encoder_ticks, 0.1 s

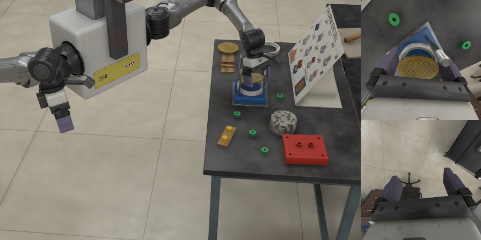R joints 5 108 22 127 -61 92 -26, 334 -382 1180, 13 6 -99, 92 -37 10, 94. L joints 89 104 -104 123 -103 64 18, 332 524 899, 25 -1 -97, -6 -100 0, 93. Torso joints 292. Base. Camera 1418 -961 2088, -57 55 -61, 69 72 0
2107,3279,2300,3490,1350,3090,1749,94,3056,3226,868,3445,879,2772,2255,93,292,0,0,2048

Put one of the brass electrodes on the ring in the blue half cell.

2107,3280,2301,3489,1351,3090,1749,94,3047,3221,853,3440,867,2752,2259,85,291,0,0,2048
